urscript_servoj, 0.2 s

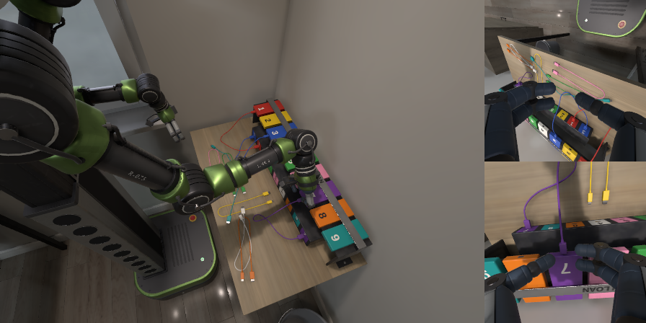R joints -9 17 79 -40 -97 -85, 581 -217 167, 7 0 -100, 0 100 0, 25, tips 0 -22 130, 12 21 130, -12 20 131. L joints -3 -47 135 -9 -78 -78, 230 158 187, 24 -53 -82, 0 84 -54, 25, tips 0 22 130, 12 -20 130, -12 -21 131. Torso joints 797. Base. Camera 256 -504 910, 20 54 -82, 94 -33 1
servoj([-0.1524, 0.2986, 1.3779, -0.7065, -1.6979, -1.4771]) # right
rq_move(204) # right
set_thumb([0.000, -0.022, 0.130]) # right
set_index([0.012, 0.021, 0.130]) # right
set_middle([-0.012, 0.020, 0.131]) # right
servoj([-0.0536, -0.8119, 2.3573, -0.1519, -1.3651, -1.3562]) # left
rq_move(204) # left
set_thumb([0.000, 0.022, 0.130]) # left
set_index([0.012, -0.020, 0.130]) # left
set_middle([-0.012, -0.021, 0.131]) # left
set_torso([0.797])
set_base([0.000, 0.000, 0.0000])

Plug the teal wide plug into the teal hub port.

servoj([-0.1521, 0.3007, 1.3734, -0.7059, -1.6952, -1.4761]) # right
set_index([0.012, 0.020, 0.130]) # right
servoj([-0.0521, -0.8094, 2.3561, -0.1515, -1.3669, -1.3579]) # left
set_index([0.012, -0.021, 0.130]) # left
set_middle([-0.012, -0.021, 0.130]) # left
set_base([0.000, 0.000, 0.0001])
